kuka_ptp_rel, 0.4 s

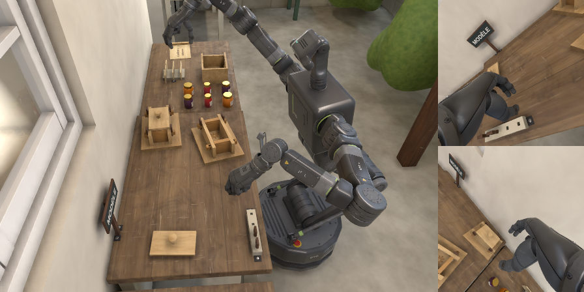R joints 147 33 -95 58 -77 93 -163, 558 -247 423, 0 1 -100, 99 17 0, 69, tips 15 5 125, 24 89 126, 6 89 125, -10 40 66, -21 39 59. L joints 115 76 -88 125 77 -76 47, 458 294 111, 0 0 -100, -100 9 0, 25, tips 15 -27 124, 24 -67 126, 7 -67 125, -10 -40 66, -21 -39 59. Torso joints 181. Base. Camera 693 1004 1035, -16 -71 -69, -97 23 -1

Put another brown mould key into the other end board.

L: PTP_REL {A1 -3.62, A2 12.99, A3 1.49, A4 -6.92, A5 7.22, A6 6.32, A7 -22.96}
L: GRIP(25.7)
